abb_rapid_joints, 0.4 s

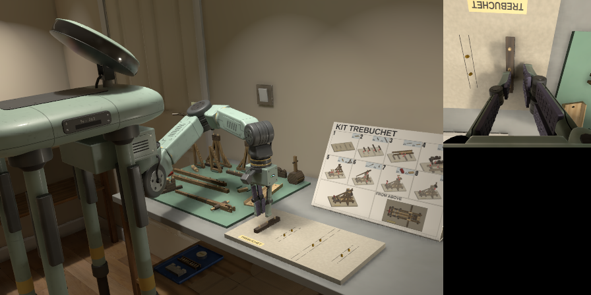R joints -18 109 78 127 68 88 68, 467 -277 884, 0 0 -100, -4 100 0, 20. Torso joints 587. Base. Camera -460 -1110 1454, 65 70 -28, 71 -69 -8
MoveAbsJ [-18.3,108.9,78.1,126.5,68.0,87.8,68.1], vmax, fine, tool0;
g_MoveTo 19.7;
Set_torso [587.5];
Set_base [0.0,0.0,0.0];

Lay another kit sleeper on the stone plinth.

MoveAbsJ [-20.6,103.1,73.8,127.7,69.9,94.2,65.7], vmax, fine, tool0;
g_MoveTo 27.7;
Set_base [-0.3,-0.1,0.0];
